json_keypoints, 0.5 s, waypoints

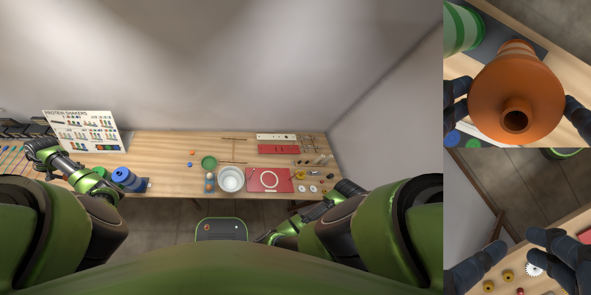R 193 -518 166, 1 0 -100, 48 88 0, 16, tips 0 -17 145, 12 16 147, -12 16 147. L 369 772 196, 0 0 -100, -40 92 0, 78, tips 0 47 145, 12 -48 146, -12 -48 146. Base. Camera 100 2 924, 50 0 -86, 0 -100 0
{"right": {"points": [192.5, -518.3, 285.6, 184.4, -533.9, 165.5, 201.8, -502.1, 165.7], "thumb": [0.0, -17.4, 145.2], "index": [11.5, 15.9, 146.8], "middle": [-11.5, 15.9, 146.6]}, "left": {"points": [369.0, 771.7, 316.0, 349.3, 816.7, 196.0, 388.5, 727.0, 195.9], "thumb": [0.0, 47.4, 145.2], "index": [11.5, -47.6, 146.5], "middle": [-11.5, -47.7, 146.4]}, "base": [0.0, 0.0, 0.000]}

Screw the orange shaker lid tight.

{"right": {"points": [192.6, -518.5, 285.6, 184.5, -533.9, 165.5, 201.9, -502.2, 165.7], "thumb": [0.0, -17.9, 145.9], "index": [11.5, 16.2, 146.8], "middle": [-11.5, 16.3, 146.5]}, "left": {"points": [369.6, 772.4, 315.4, 368.3, 812.5, 195.3, 369.9, 731.4, 195.6], "thumb": [0.0, 28.5, 143.1], "index": [11.5, -31.9, 145.5], "middle": [-11.5, -31.1, 145.4]}, "base": [0.0, -0.1, 0.000]}
